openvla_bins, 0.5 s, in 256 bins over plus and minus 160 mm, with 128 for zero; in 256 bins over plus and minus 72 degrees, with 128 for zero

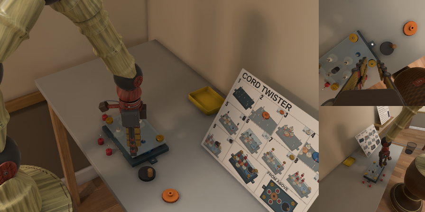R -83 129 1359, 2 77 64, 1 64 -77, 32. Base. Camera 1034, -1 -77 -64

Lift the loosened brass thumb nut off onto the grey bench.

128 129 128 130 206 194 62 128 128 128
